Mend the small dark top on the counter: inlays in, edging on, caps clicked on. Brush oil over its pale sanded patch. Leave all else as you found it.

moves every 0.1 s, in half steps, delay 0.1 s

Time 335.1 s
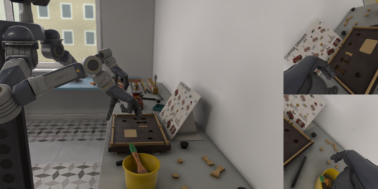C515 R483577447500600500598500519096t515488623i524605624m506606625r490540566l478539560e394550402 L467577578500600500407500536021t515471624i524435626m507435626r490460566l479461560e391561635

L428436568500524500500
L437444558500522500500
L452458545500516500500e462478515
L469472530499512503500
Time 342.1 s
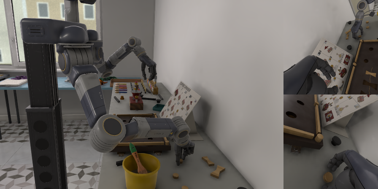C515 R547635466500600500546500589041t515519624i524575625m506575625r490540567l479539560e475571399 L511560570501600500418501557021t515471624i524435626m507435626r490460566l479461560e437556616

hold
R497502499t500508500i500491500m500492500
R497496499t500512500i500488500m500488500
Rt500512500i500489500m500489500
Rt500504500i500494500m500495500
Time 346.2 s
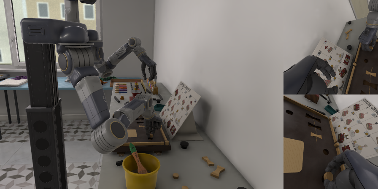C515 R514621502500600500546500589016t515531624i524561625m507563625r490543556l478542551e475577406 L511560570501600500418501557021t515471624i524435626m507435626r490460566l479461560e437556616

R498502497t502521493i498490496m499488495
R500504493t501519494i498492497m499489496
R500508493t501518494m500489495
R500508496
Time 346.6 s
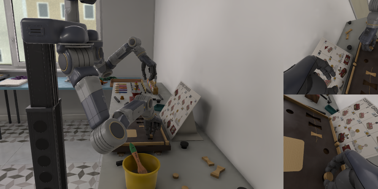C515 R514622501500600500546500589016t515531624i524561625m506563625r490543556l478542551e475577406 L511560570501600500418501557021t515471624i524435626m507435626r490460566l479461560e437556616

R497508499
R497508499t502521493i498490497m500488495
R499506498t502523491i498489496m499487494
R499506498t502524491
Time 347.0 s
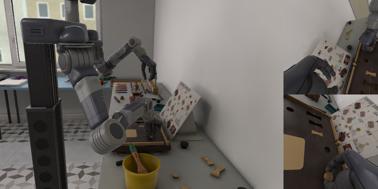C515 R514624501500600500546500589016t515531624i524560625m506563625r490543556l478542551e474577406 L511560570501600500418501557021t515471624i524435626m507435626r490460566l479461560e437556616

Rt502523491
Rt502524491
Ri497489496m501486494
Rt503525491i497488496
hold
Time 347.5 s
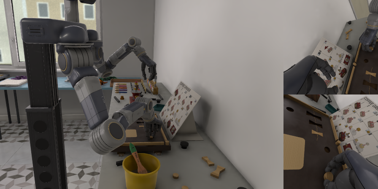C515 R514624501500600500546500589016t515531624i524560625m506563625r490543556l478542551e474577406 L511560570501600500418501557021t515471624i524435626m507435626r490460566l479461560e437556616

Rt501513496i499494498m499493497
R499502498t500501500i500500499m499500500
R497500499500498500500t500499500i500501500m499501500
Rt500498500i500502500m500502500
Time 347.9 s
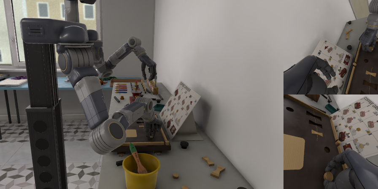C515 R514624501500600500546500589018t515530624i525562625m506564625r490543556l478542551e474577406 L511560570501600500418501557021t515471624i524435626m507435626r490460566l479461560e437556616

Rt500497500i500503500m500503500
Rt500495500i500506500m500505500r500500501l500500501
Rt500493500i499507500m500505500r500498504l500498504
Rt500493501m501505500r500499503l500499503
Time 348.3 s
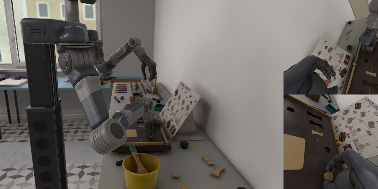C515 R514624501500600500546500589026t515527624i525567625m506568625r490543557l478542551e474577406 L511560570501600500418501557021t515471624i524435626m507435626r490460566l479461560e437556616

Rt500495501m501502500r500498506l501498505
Rt500496501l500500503
R498496497m500499500r500500504l500500503
R498488497r500500502l500500502
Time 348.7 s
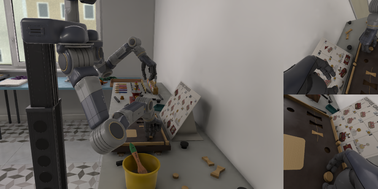C515 R514624502500600500546500589033t515523624i524570625m507571625r490540563l478540556e474577406 L511560570501600500418501557021t515471624i524435626m507435626r490460566l479461560e437556616

R500482500t500505500i500496500m500495500r500500503l501499503
R505480504l501499502
R505484504t500506500i500496500m500495500r500500501
Rt500505500i500496500m500495500
